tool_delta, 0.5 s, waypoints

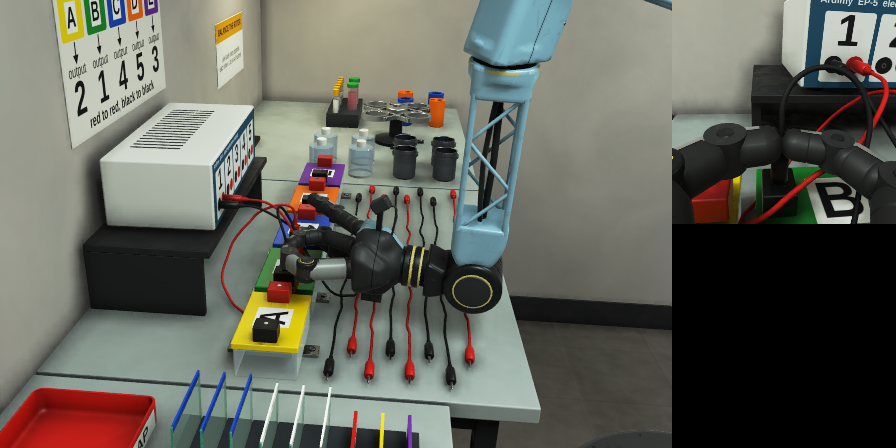R -66 437 931, -98 -5 21, 21 1 98, 0, tips 0 -13 157, 30 126 155, 0 8 159, -30 126 156. Base. Camera 550, 1 39 92, 100 -2 0

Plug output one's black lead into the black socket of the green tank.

R497500499500499500521t500490502i500498501m500514501r500499501
